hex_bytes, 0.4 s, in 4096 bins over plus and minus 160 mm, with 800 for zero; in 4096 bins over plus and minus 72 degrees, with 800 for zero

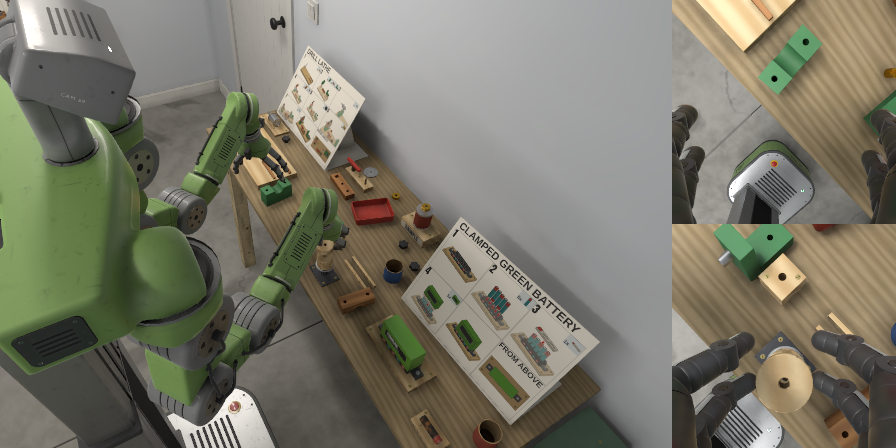R 16 968 835, 9 91 40, 98 0 -22, 42, tips 19 -29 146, 18 29 146, -18 30 147, -18 -30 146. L -189 925 1068, 10 98 18, 97 -5 -25, 126, tips 18 74 147, 18 -74 147, -18 -74 147, -18 74 147. Base. Camera 1113, 3 74 68, 100 -4 0

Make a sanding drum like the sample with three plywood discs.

771801955800800800A6F8007E98008008217FA8008087EE8007F580B800800800800800800000800800800800800800800800800800800800800800800
